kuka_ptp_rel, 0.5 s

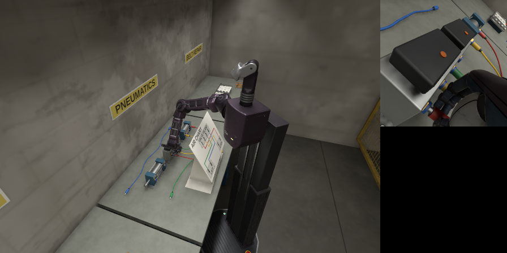R joints 59 57 -123 83 -117 63 -4, 297 -417 62, 8 5 -100, -61 -79 -9, 9, tips 9 29 104, 20 50 105, 6 51 105, -9 37 47, -19 35 43. Torso joints 933. Base. Camera 631 725 1132, -31 -77 -56, -93 37 0

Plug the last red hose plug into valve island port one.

PTP_REL {A1 0.05, A2 -1.06, A3 0.65, A4 -3.54, A5 1.99, A6 -0.41, A7 -3.21}
GRIP(0.0)
SET_index({index_x 0.6, index_y 1.6, index_z 1.8})
SET_middle({middle_x 0.0, middle_y 0.0, middle_z -2.0})
